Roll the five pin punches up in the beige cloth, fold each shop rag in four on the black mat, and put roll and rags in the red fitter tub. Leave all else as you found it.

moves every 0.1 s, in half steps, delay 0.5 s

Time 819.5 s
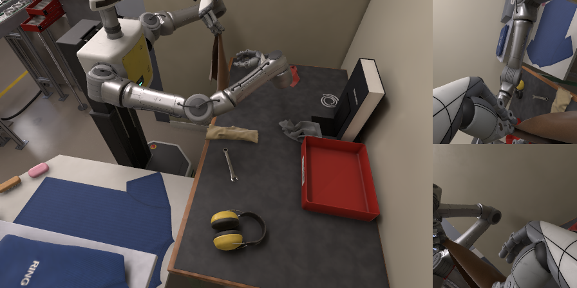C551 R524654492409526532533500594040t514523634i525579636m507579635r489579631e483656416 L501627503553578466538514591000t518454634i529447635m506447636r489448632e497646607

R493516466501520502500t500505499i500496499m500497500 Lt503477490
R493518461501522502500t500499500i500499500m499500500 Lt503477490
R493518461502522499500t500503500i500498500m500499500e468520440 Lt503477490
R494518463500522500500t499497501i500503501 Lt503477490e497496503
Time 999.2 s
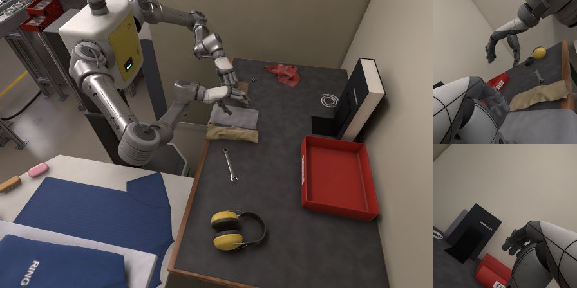C551 R520677442571569492569428491079t511503634i525598636m507599636r489599631e440645366 L514693492517592466457538582053t513483634i525414636m507414636r489414631e472670614

R444530537499494483500e497556523 L537482509505484502500
R444532537499494483500e498554525 L537482509505484502500
R447534538500494485500e499552527 L535480510505482502500
R449536539500494485500e498552529 L535482510504482505500
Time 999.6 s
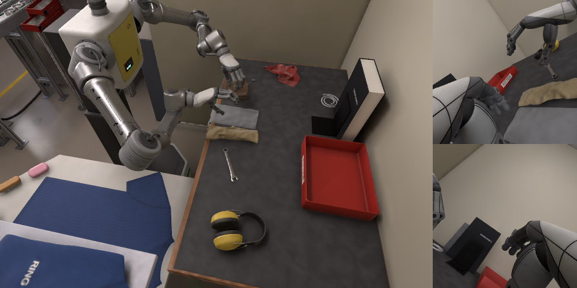C551 R510680448582557495557418497079t511503634i525598636m507599636r489599631e439655368 L521690494519594471448535578054t513484634i525414636m507413635r489413631e475668612

R450538540500494487500e496552530 L536482512504482505500
R454540539501494488500e482560528 L537484514505482502500
R460540538501494488500e470564525 L537482514505482502500
R466540535500494491500 L537484514504480505500
